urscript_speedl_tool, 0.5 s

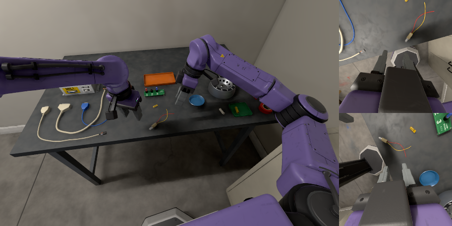R 41 438 430, -31 94 -12, 9 15 99, 37. L -140 441 354, 6 99 10, 95 -3 -31, 45. Camera 567, 0 77 63, 100 0 0

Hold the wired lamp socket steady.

speedl(in_tool([0.069, -0.006, 0.092, 0.19, 0.11, -0.70]), a=5) # right
rq_move(163) # right
speedl(in_tool([0.001, 0.035, 0.075, -0.03, 0.06, 0.35]), a=5) # left
rq_move(141) # left
